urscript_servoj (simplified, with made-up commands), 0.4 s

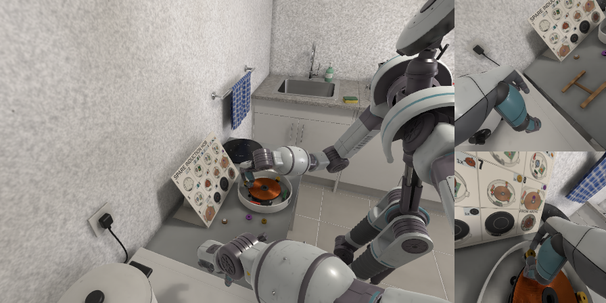R joints 29 12 -40 105 -17 -107 80, 603 -67 829, 2 2 -100, 67 -74 0, 9, tips 23 37 133, 27 76 135, 9 56 79. L joints 28 93 -44 115 71 -27 14, 521 501 955, 1 0 -100, -95 31 -1, 50, tips 21 -10 153, 21 -106 155, 8 -54 93. Torso joints 550. Base. Camera 301 879 1702, 33 -76 -56, -93 -37 -4
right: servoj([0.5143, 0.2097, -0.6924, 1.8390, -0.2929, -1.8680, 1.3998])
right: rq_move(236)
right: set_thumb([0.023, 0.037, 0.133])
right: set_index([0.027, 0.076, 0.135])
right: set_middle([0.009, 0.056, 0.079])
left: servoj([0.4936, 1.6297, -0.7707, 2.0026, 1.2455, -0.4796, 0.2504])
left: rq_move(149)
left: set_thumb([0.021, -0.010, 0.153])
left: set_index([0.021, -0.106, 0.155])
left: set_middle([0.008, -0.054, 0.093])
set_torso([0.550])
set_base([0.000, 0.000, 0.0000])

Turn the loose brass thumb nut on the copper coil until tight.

right: servoj([0.5313, 0.1773, -0.6998, 1.7987, -0.3406, -1.9336, 1.4590])
right: rq_move(255)
right: set_thumb([0.025, 0.043, 0.131])
right: set_index([0.027, 0.072, 0.134])
left: servoj([0.4935, 1.6285, -0.7705, 1.9998, 1.2501, -0.4787, 0.2454])
left: set_middle([0.008, -0.054, 0.092])
set_base([0.000, 0.000, -0.0005])
